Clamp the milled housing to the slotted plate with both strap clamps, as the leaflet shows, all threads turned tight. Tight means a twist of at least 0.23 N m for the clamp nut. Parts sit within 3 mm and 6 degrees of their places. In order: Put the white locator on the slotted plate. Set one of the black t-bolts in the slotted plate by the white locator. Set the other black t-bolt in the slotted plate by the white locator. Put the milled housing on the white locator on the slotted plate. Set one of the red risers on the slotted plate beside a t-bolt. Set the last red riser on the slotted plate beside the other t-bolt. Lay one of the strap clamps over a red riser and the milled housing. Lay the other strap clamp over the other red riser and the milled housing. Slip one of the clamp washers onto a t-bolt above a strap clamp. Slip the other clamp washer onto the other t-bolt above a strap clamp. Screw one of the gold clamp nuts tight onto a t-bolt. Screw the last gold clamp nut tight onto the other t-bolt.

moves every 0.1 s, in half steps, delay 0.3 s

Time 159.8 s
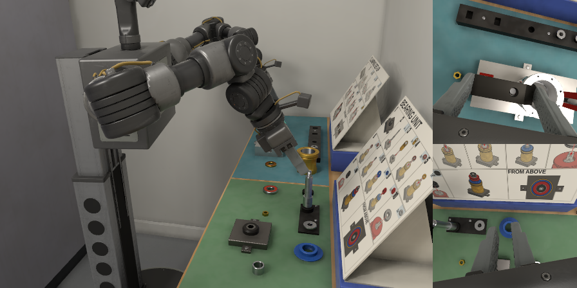C523 R545596436554584501502500400018e460544398 L558615632546588488474500404080e495543692

L498508501
L500508500
L500508500
L500510500
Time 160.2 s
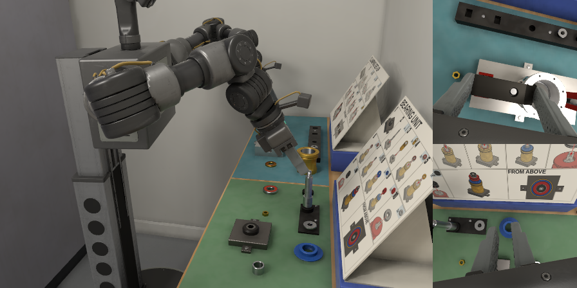C523 R545596436554584501502500400018e460544398 L558617632546588488473500404080e496544692

L498510501
L498508501
L497506499
L499506498
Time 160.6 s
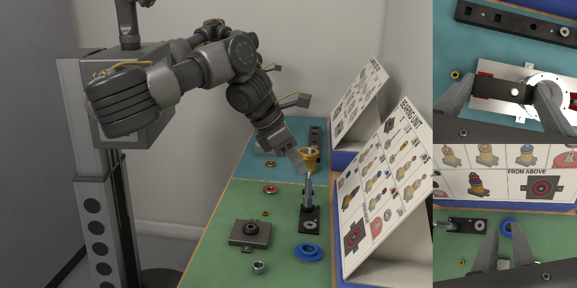C523 R545596436554584501502500400018e460544398 L558620632546588488474500404080e496545692

hold
hold
hold
L498500501498500501510
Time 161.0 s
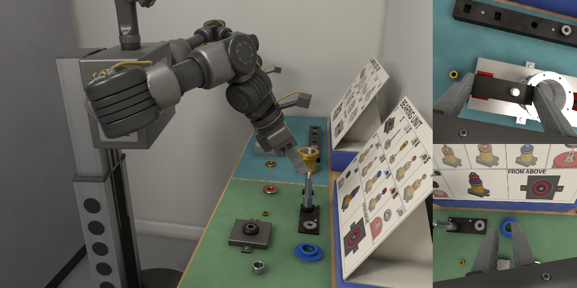C523 R545596436554584501502500400018e460544398 L558621632546588488474500404080e496546692

hold
L500500500500500500500
hold
L496488501
